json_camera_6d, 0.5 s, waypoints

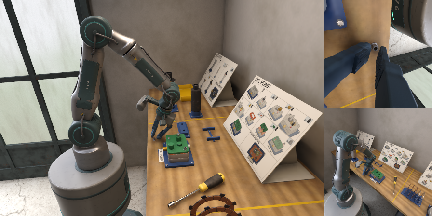R -38 133 1014, -32 80 51, -91 -41 9, 15. Base. Camera 569, -7 -91 -42
{"arm": {"position": [-0.038, 0.133, 1.014], "rotation": [-0.279, 0.431, -0.858, -0.907, -0.412, 0.088], "gripper": 0.015}, "base": [0.000, 0.000, 0.000]}

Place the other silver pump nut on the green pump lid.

{"arm": {"position": [-0.041, 0.140, 1.016], "rotation": [-0.270, 0.431, -0.861, -0.909, -0.409, 0.080], "gripper": 0.015}, "base": [0.000, 0.000, 0.000]}
